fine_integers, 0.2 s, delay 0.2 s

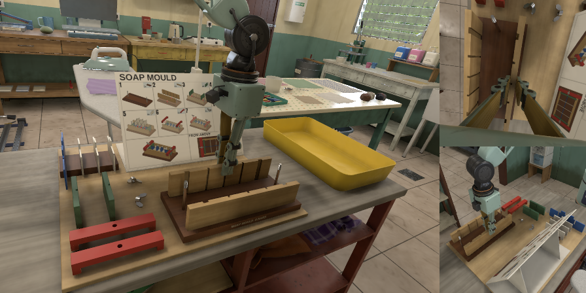R 922 -235 102, 0 -1 -100, -1 100 -1, 15. Camera 562 -785 484, 46 77 -45, 88 -46 13
92152,-23525,10222,161,-31368,115,1533

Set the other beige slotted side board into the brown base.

92175,-23500,9486,165,-31401,144,830
